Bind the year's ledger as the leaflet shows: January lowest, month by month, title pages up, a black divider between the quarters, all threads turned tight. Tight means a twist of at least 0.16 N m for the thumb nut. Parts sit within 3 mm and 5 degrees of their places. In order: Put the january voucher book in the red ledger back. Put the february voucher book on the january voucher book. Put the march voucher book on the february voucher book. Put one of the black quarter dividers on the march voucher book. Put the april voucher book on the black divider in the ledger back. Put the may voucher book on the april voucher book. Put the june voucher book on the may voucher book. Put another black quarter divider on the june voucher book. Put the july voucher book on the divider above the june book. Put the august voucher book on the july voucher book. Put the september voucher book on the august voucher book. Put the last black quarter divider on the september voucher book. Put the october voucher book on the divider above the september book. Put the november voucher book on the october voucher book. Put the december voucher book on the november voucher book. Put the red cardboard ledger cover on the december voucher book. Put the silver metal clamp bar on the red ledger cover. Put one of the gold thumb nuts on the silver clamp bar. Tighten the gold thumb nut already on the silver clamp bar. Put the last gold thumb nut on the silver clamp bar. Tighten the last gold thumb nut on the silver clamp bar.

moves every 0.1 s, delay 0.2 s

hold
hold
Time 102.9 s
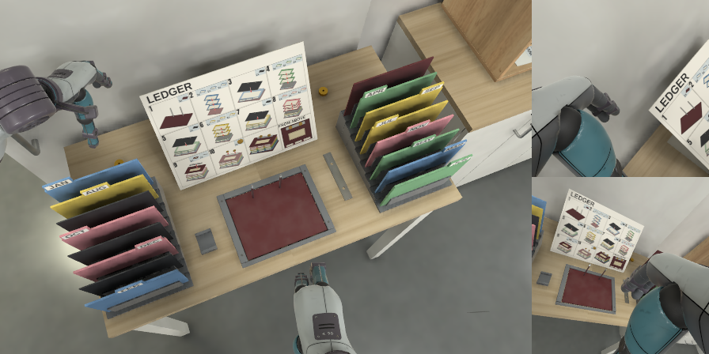C566 R513679268500600501499499600119t521486652i530630654m506630655e569702178 L406691376500600499501499400119t522514652i530370654m506370654e308678305

Li501500500m501500500
Li503500500m502500500
Lm503500500
Li503499500
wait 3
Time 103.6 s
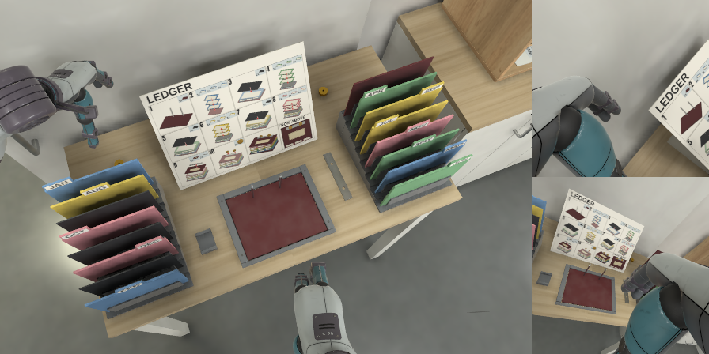C566 R513679268500600501499499600119t521486652i530630654m506630655e569702178 L406691376500600499501499400119t522514652i534370653m509370654e308678305

hold
hold
Ri501500500m501500500
Ri503500500m502500500
Rm503500500
Ri503501500
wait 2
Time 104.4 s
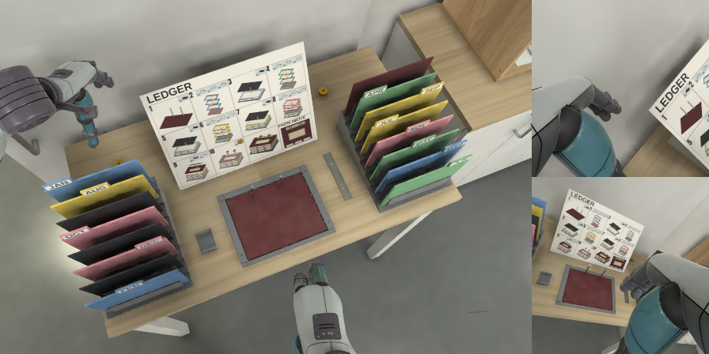C566 R513679268500600501499499600119t521486652i533629654m508630655e569702178 L406691376500600499501499400119t522514652i534370653m509370654e308678305

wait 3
B499498501
B498496501
B498493502
B497491503
B496489504
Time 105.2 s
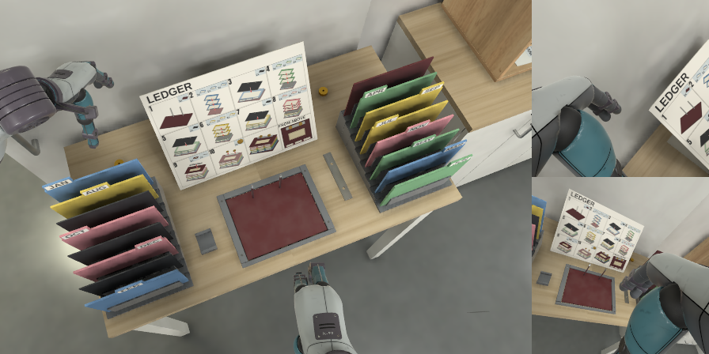C566 R514679268500600501499499600119t521486652i534630654m509630655e570702177 L407691375500600499501499400119t522514652i534370653m509370654e309678304

B495487504
B495485504
B494482505
B493480506
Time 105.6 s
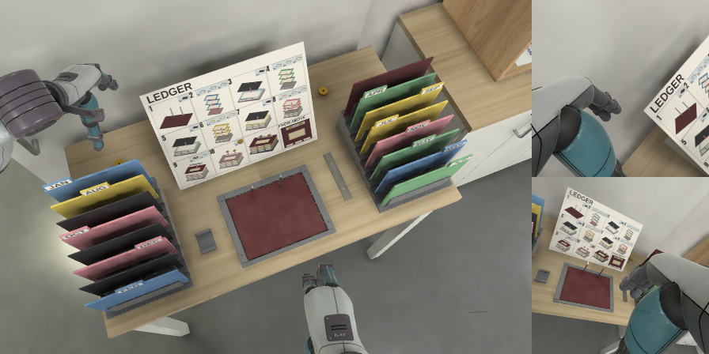C566 R518679268500600501498499600119t521486652i534630654m509630655e576702178 L410691373500600499502499400119t522514652i534370653m509370654e313678301

B492479507
B492477507
B492475508
B491473509
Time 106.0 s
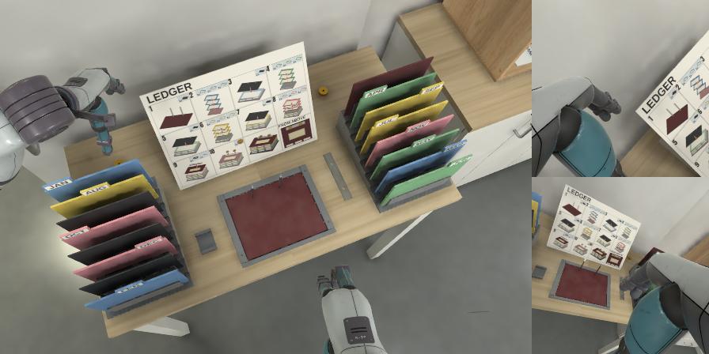C566 R526679267500600501496499600119t521486652i534630654m509630655e584702178 L415691370500600499504499400119t522514652i534370653m509370654e319678297

B490472509
B489470509
B489468510
B488467510
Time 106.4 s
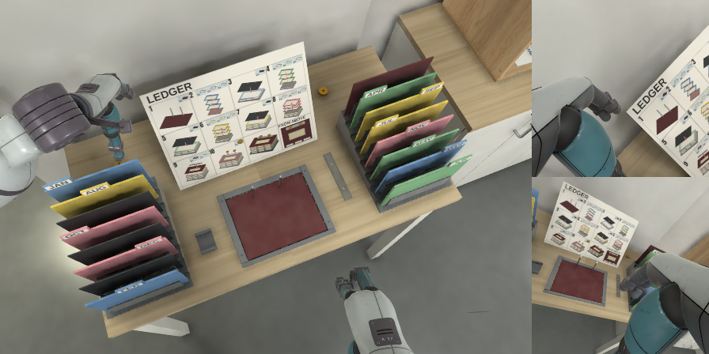C566 R535679266500600501494499600119t521486652i534630654m509630655e596702179 L421691367500600499506499400119t522514652i534370653m509370654e327678291

B488466511
B488464511
B487463512
B487462512
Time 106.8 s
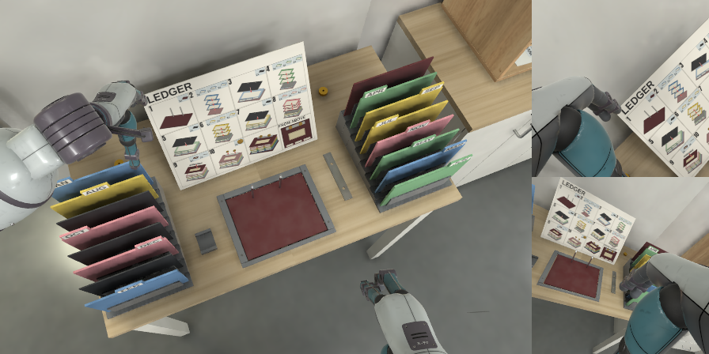C566 R546679266500600501490499600119t521486652i534630654m509630655e609702180 L429691363500600499510499400119t522514652i534370653m509370654e338678283

B486461512
B486460512
B486459513
B486458513
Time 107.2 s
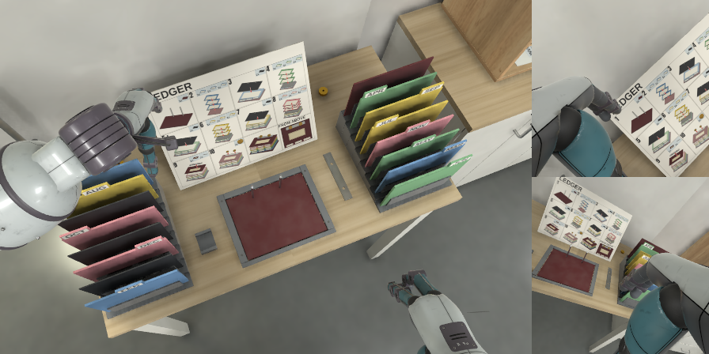C566 R559679265500600501487499599119t521486652i534630654m509630655e625702182 L439691358500600499513499401119t522514652i534370653m509370654e350678276

B486458513
B485458513
B485457513
B485457513
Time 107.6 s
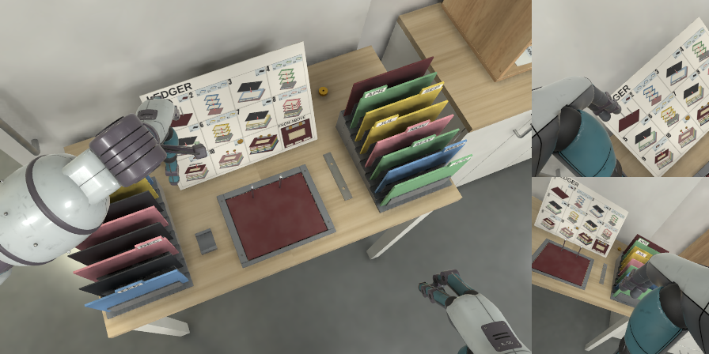C566 R573679265500600501483499599119t521486652i534630654m509630655e642702185 L450691354500600499517499401119t522514652i534370653m509370654e364678268

B485457513
B485457514
B485457514
B486458513
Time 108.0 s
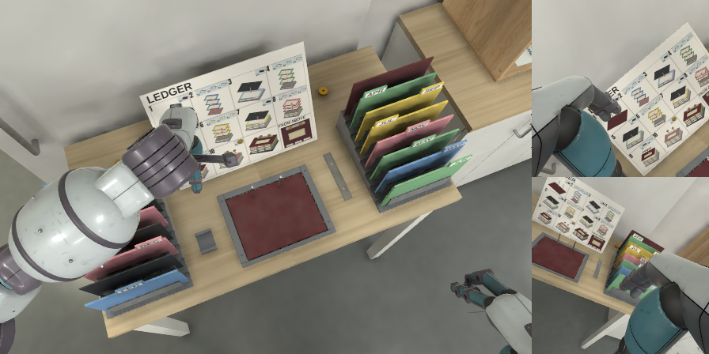C566 R587679266500600501480499598119t521486652i534630654m509630655e659702188 L461691349500600499520499402119t522514652i534370653m509370654e378678261

B486458513
B486458513
B486459513
B486460512
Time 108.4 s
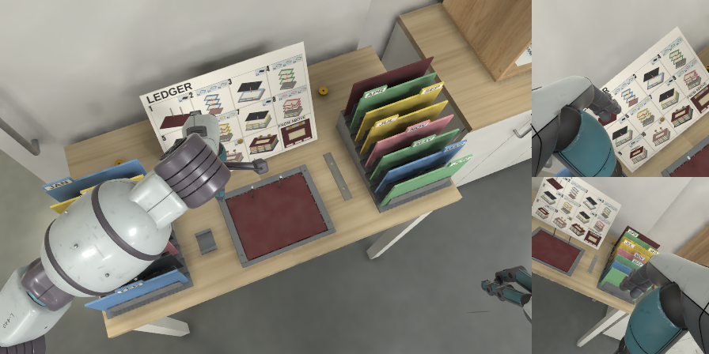C566 R601679267500600501476499597119t521486652i534630654m509630655e676702192 L471691346500600499524499403119t522514652i534370653m509370654e392678254

B486461512
B486461512
B487462512
B488464511
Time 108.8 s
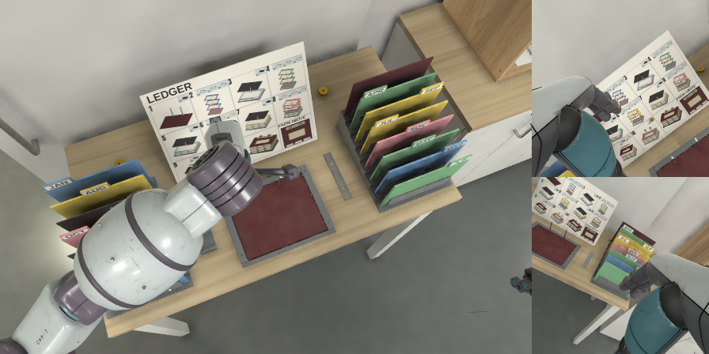C566 R614679269500600501472499596119t521486652i534630654m509630655e692702196 L481691343500600499528499404119t522514652i534370653m509370654e406678248

B488465511
B488467511
B489468510
B489469509
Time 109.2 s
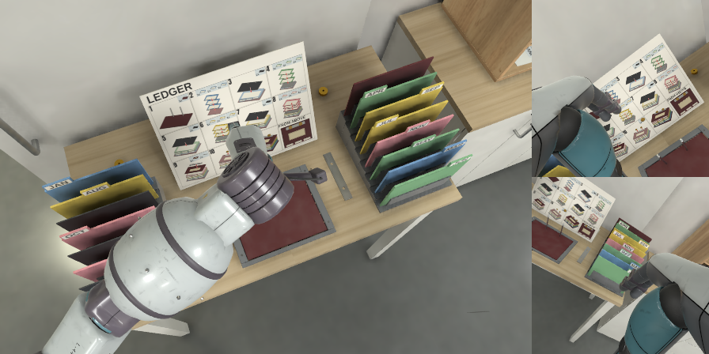C566 R624679271500600501470499595119t521486652i534630654m509630655e702702200 L490691341500600499530499405119t522514652i534370653m509370654e415678245

B490471509
B490473509
B491474508
B492476507
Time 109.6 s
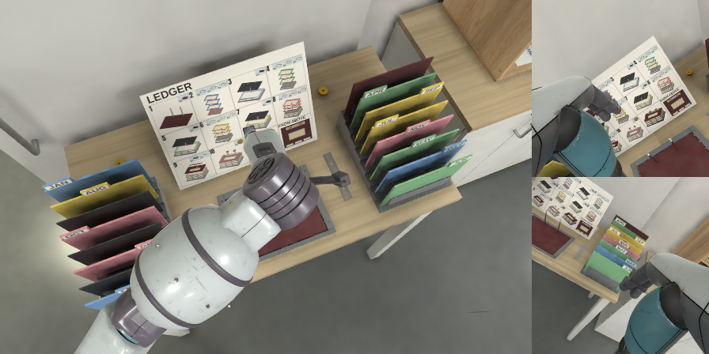C566 R634679272500600501467499594119t521486652i534630654m509630655e714702204 L498691339500600499533500406119t522514652i534370653m509370654e426678240

B493478507
B493480506
B493482506
B494484505
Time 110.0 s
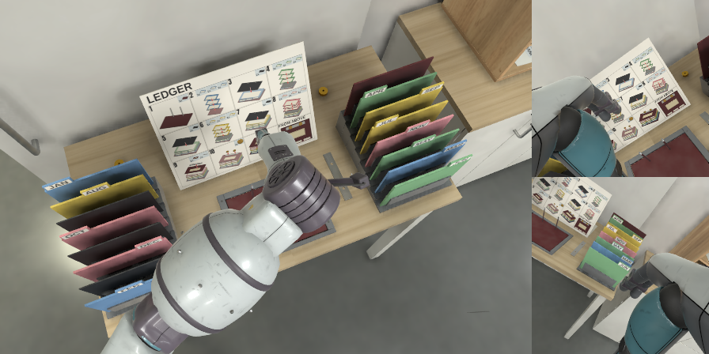C566 R642679274500600501465499594119t521486652i534630654m509630655e725702208 L504691338500600499535499406119t522514652i534370653m509370654e436678237

B495486504
B496489503
B497491503
B498493503
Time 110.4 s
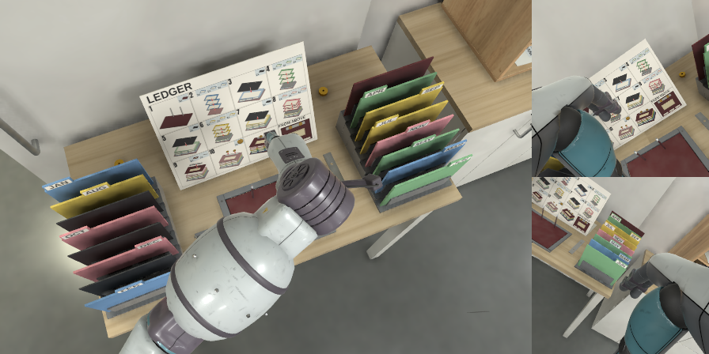C566 R647679275500600501464499593119t521486652i534630654m509630655e731702210 L509691337500600499536500407119t522514652i534370653m509370654e442678235

B498495502
B499497501
hold
hold
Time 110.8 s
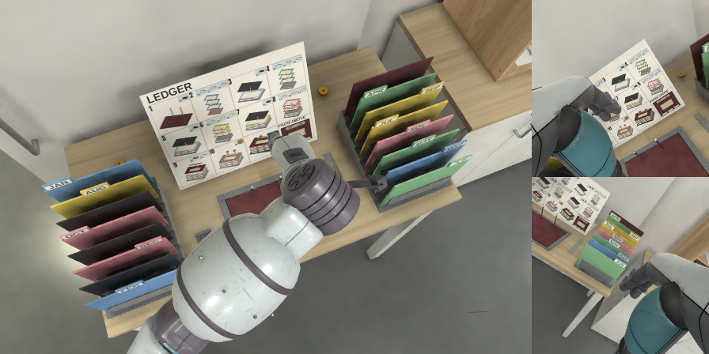C566 R648679276500600501463499593119t521486652i534630654m509630655e733702211 L509691337500600499537499407119t522514652i534370653m509370654e443678235

hold
hold
hold
R500500501
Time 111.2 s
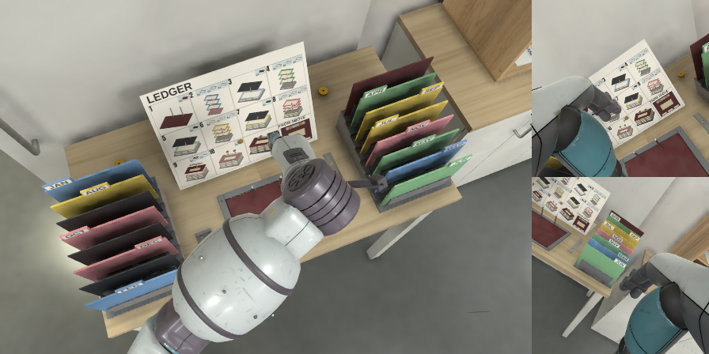C566 R648679276500600501463499593119t521486652i534630654m509630655e733702211 L509691337500600499537499407119t522514652i534370653m509370654e443678235

R500500502
R499500503500500501500
R499500504
R499499504501500501500e498504505
R499499505501500501500
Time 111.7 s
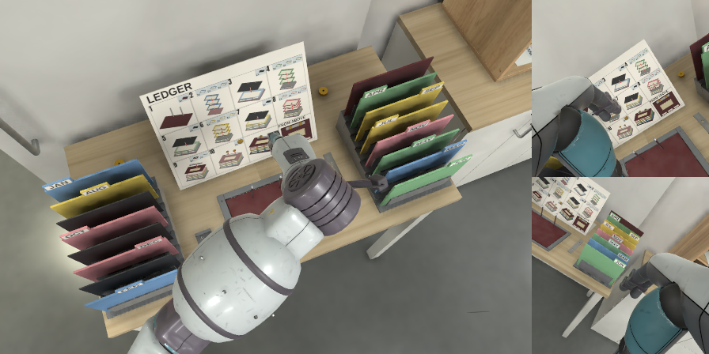C566 R648679276499600501463499593119t521486652i534630654m509630655e733701211 L509691336500600499537499407119t522514652i534370653m509370654e443678235

R499500506501500502500
R499500507500500502500e498502504
R498500508500500502500e498504506
R498499509501500502500e497504507
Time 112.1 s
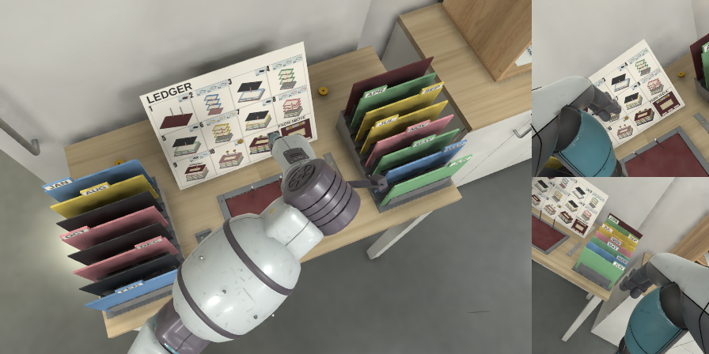C566 R647678278497600502463497593119t521486652i534630654m509630655e732702213 L509691337500600499537499407119t522514652i534370653m509370654e443678235

R497499510501500502500e498503506
R497499510501500502500e498503506
R497499510501500502500e498503506
R497499511501501503500e497504507
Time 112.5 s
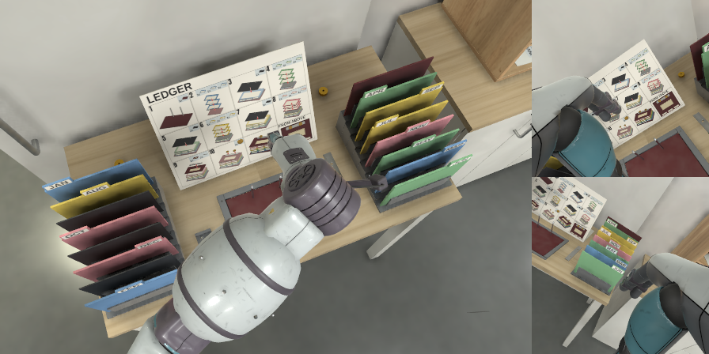C566 R646678283494600502463496593119t521486652i534630654m509630655e731704216 L510691337500600499537499407119t522514652i534370653m509370654e443678235

R497498512501501503500e497504508
R497499513501500502500e498504507
R496498514502500502500e497503508
R496499515502500503500e496503508
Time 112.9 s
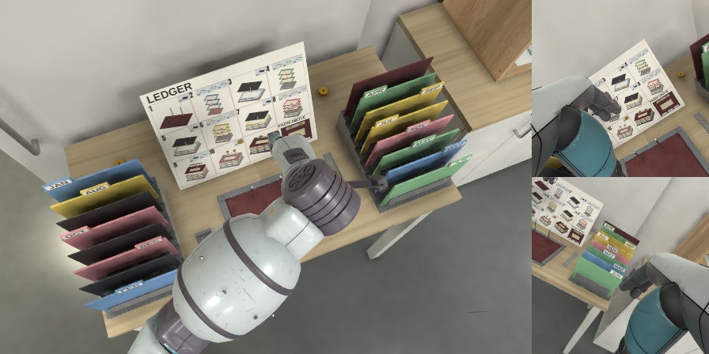C566 R645677287490599503464493593119t521486652i534630654m509630655e730705219 L510691336500600499537499407119t522514652i534370653m509370654e443678235

R495498515e496504511
R495498515501500502500e496502511
R495498516502500503500e495502510
R495499516e496503509
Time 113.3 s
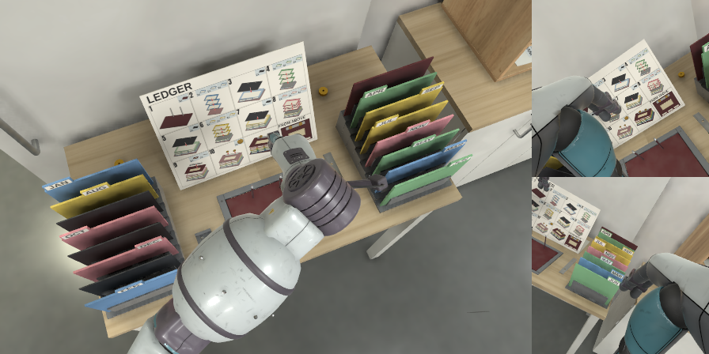C566 R643677293488599505464491593119t521486652i534630654m509630655e729706222 L510691336500600499537499407119t522514652i534370653m509370654e443678235

R494499516502500502500e495503511
R494498517502501502500e496502510
R494499518501501503500e495502511
R493500518501500502500e495501511
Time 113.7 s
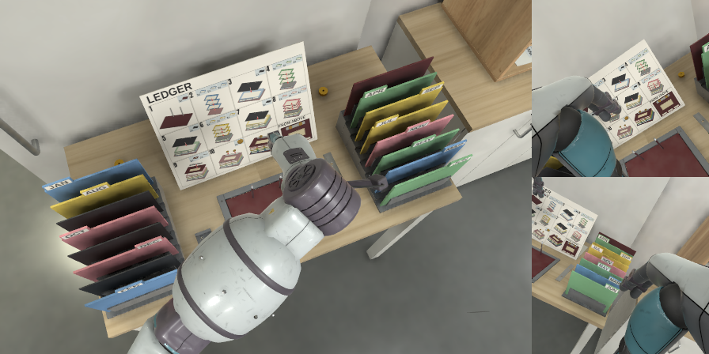C566 R641676300484598507465488593119t521486652i534630654m509630655e727706227 L510691336500600499537499407119t522514652i534370653m509370654e443678235

R492501518501500502500e495502511
R492501518e494502513
R492502518501500502500e494502512
R491503519e494502512
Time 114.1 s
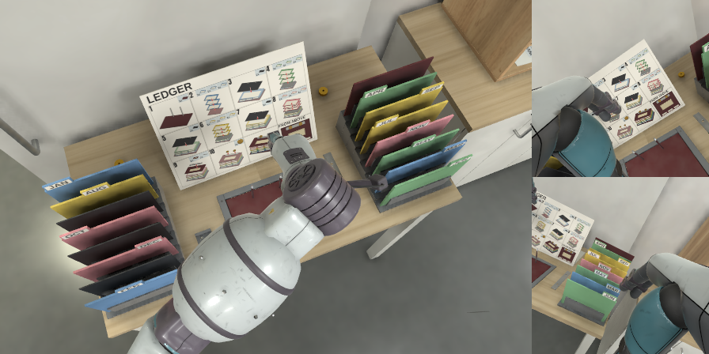C566 R638676308481598508466486593119t521486652i534630654m509630655e724706232 L510691337500600499537499407119t522514652i534370653m509370654e443678235

R490505519e493501513
R490505519501499501500e493501512
R489506519e493501512
R489507519e493501512
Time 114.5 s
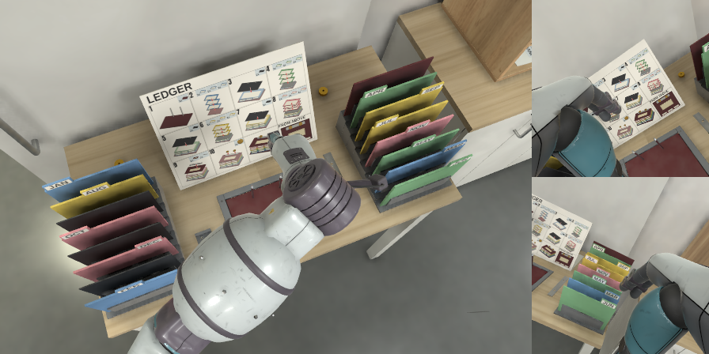C566 R634677315480598508466485593119t521486652i534630654m509630655e723705236 L510691336500600499537499407119t522514652i534370653m509370654e443678235

R489507518500500500500e492501514
R489506518e493499512
R488507518e493499512
R489507518e493499511
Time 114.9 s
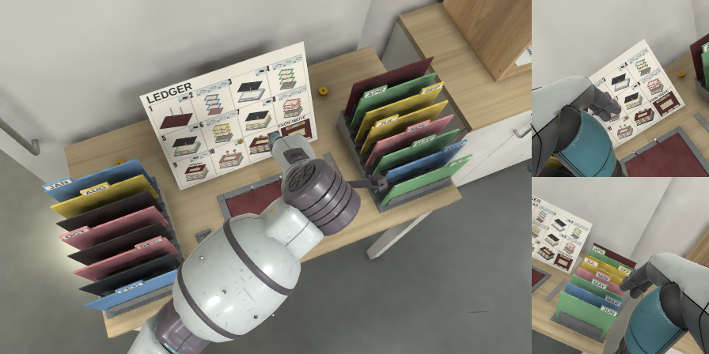C566 R629680323480598508465485592119t521486652i534630654m509630655e719704242 L510691336500600499537499407119t522514652i534370653m509370654e443678235

R489507517500499500500e493498511
R490506517501499499500e494496510
R490507517e494495510
R490506516501500499500e495495509
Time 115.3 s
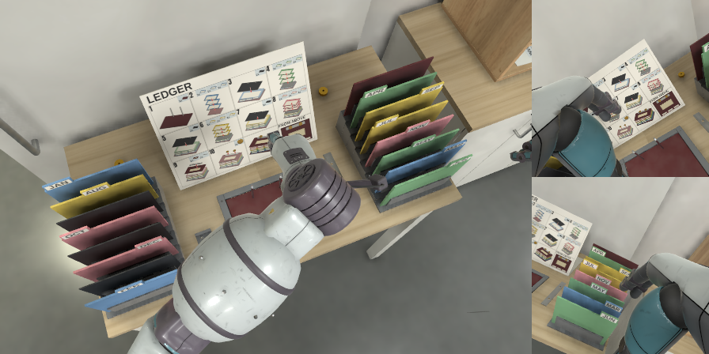C566 R625682330480598507464486592119t521486652i534630654m509630655e717703246 L509691337500600499537500407119t522514652i534370653m509370654e443678235

R491505516501500499500e495493509
R491506515501500498500e496492508
R492506514501500498500e496492507
R493504514501501498500e497492506
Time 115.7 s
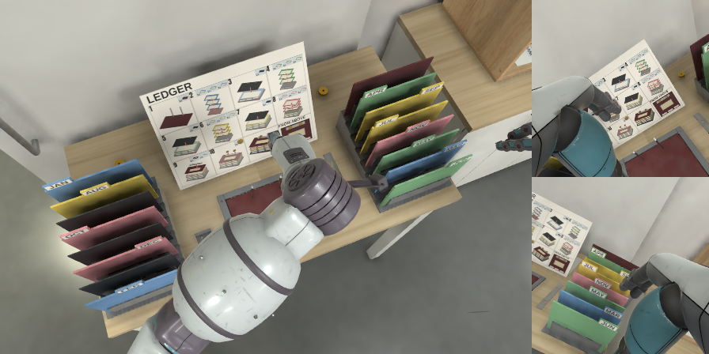C566 R621685337482598508464486592119t521486652i534630654m509630655e714701251 L509691336500600499537499407119t522514652i534370653m509370654e443678235

R494505513e498491505
R494506513501500498500e498493505
R495505513502500498500e497493505
R495504512502500498500e498493504
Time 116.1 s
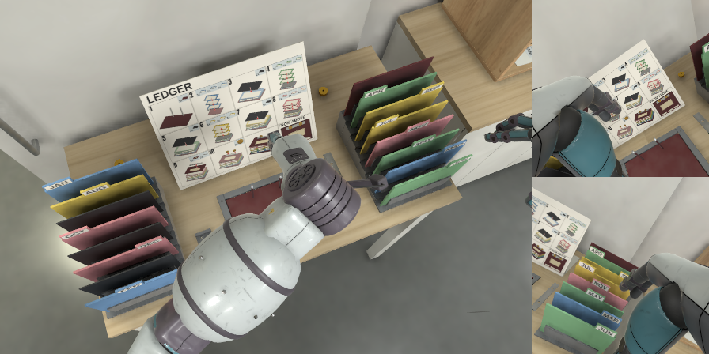C566 R618687342485599508464487592119t521486652i534630654m509630655e712698254 L509691336500600499537499407119t522514652i534370653m509370654e443678235

R496504511501501498500e498492504
R497504510501501498500e498492504
R498503510e498493503
R498504509501500498500e498495503
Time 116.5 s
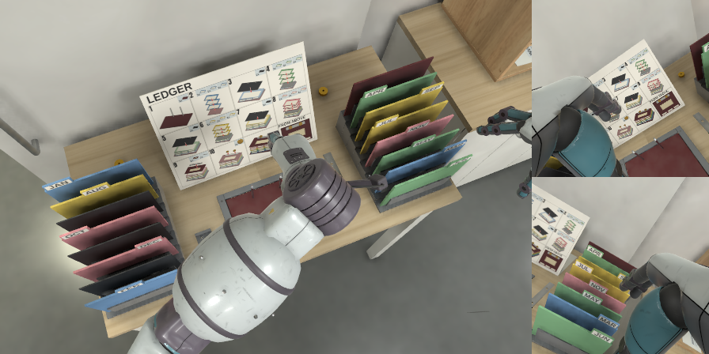C566 R617689348488599510464487592119t521486652i534630654m509630655e711694257 L509691336500600499537499407119t522514652i534370653m509370654e443678235

R498503509501500498500e498493503
R498503508501500498500e497494504
R499502508501501498500e499494502
R499503507e499495502
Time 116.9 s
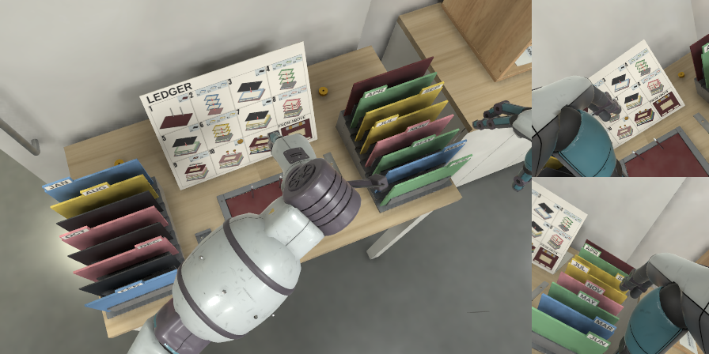C566 R616691352491599511464487592119t521486652i534630654m509630655e710692258 L510691336500600499537499407119t522514652i534370653m509370654e443678235

R500502506501501499500e500495501
R500502505501500499500e500496501
R500500504501500499500e499496501
R500501504501500499500e499497501
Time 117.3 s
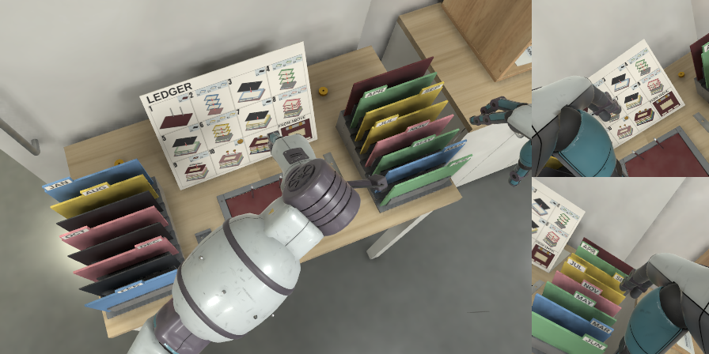C566 R616692355493599512465487593119t521486652i534630654m509630655e709690259 L509692336500600499537499407119t522514652i534370653m509370654e443678235

R500501503e500497500
R500503502500500499500e499499501
R500500502e499498501
hold
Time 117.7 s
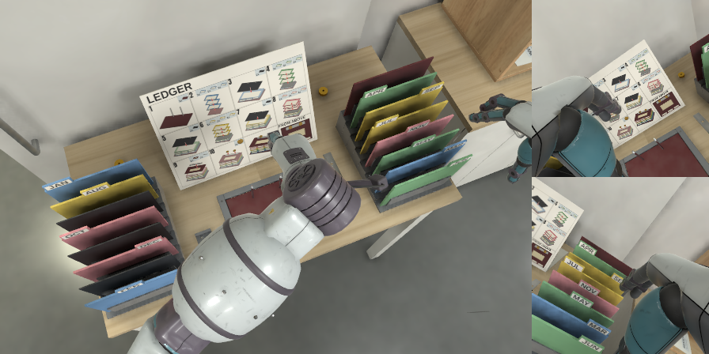C566 R616692356494599513464486592119t521486652i534630654m509630655e709689259 L509692336500600499537499407119t522514652i534370653m509370654e443678235

hold
hold
hold
hold
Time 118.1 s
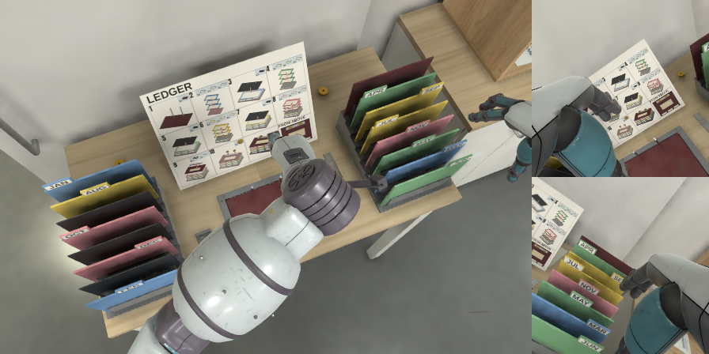C566 R616692357495599513464486592119t521486652i534630654m509630655e709689259 L509691337500600499537499407119t522514652i534370653m509370654e443678235

Rt500502501i500497501m500497500 L491500494t500498501i500503501m500503500
R501500501501501500500t500506501i500494501m500494500 L479500487501500500500t500494501i500506501m500506500
Rt500509501i500491501m500491500 L464500480t500491501i500509501m500509500
Rt500511501i500490500m500490500 L454500474502500501500t500489501i500510500m500511500
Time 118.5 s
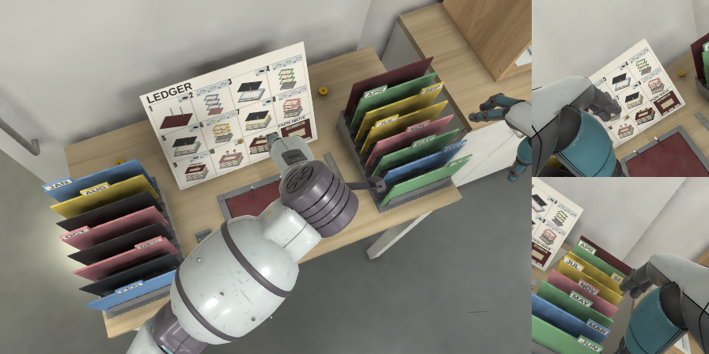C566 R616692357495599513465486593119t521488652i534627655m509627654e709689259 L506691334500600500537500407119t522512652i534373654m509373654e440679232

R499499499t500511501i500490500m500489500 L449500471502500501500t500489501i500510500m500511500e463505462
Ri500490500m500489500 L449500471i500510500m500511500e463504458
Ri500490500m500489500 L449500471501500500500i500511500m500511500e466505457
Rt500501498i500489500m500489500 L450499472502500501500t499499498i500511500m500511500e468506455
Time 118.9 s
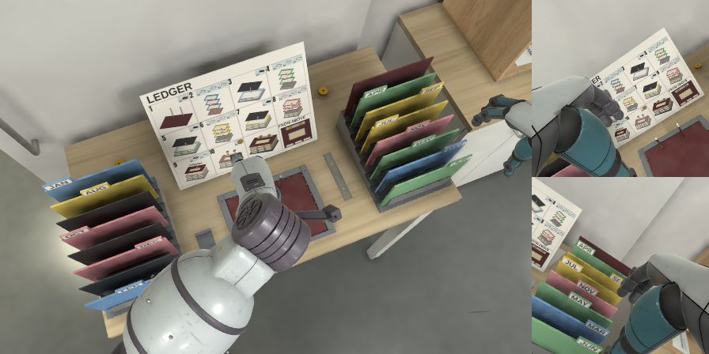C566 R616692357495599514465485593095t521501656i534615655m509616654e709689259 L489692324499600503537503407094t522499656i534385655m509384654e429681221

Rt500505499i500489500m500489500 L449502471t499495499i500511500m500511500e471507455
Rt500508500i500489500m500489500 L449501471501501501500t500492499i500511500m500511500e473506453
Rt500510500i500489500m500489500 L449501471501501500500t500490500i500511500m500511500e475505451
Rt500511500i500489500m500489500 L449501471501500500500t500489500i500511500m500511500e478503451
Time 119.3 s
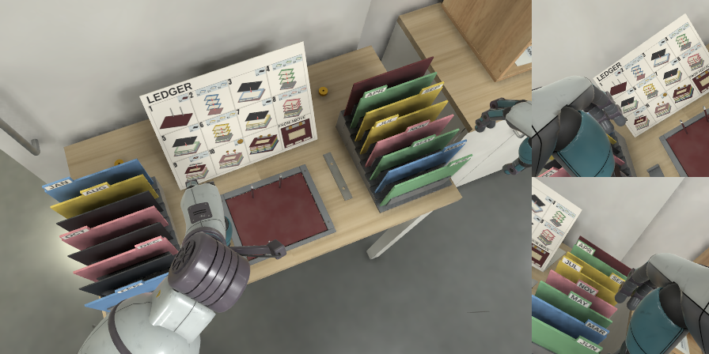C566 R616692357495599514465485593073t522507653i534600655m509600655e709689259 L465692311497600506536506407073t521493653i534400655m509400654e413684197

Rt500510500i500489500m500488500 L449500472501500501500t500489500i500511500m500511500
Rt500510500i500489500m500488500 L449500472502500501500t500489500i500511500m500511500
Rt500510500i500489500m500489500 L449501472t500490500i500511500m500511500
Rt500511500i500489500m500489500 L449500471502500500500t500489500i500511500m500511500
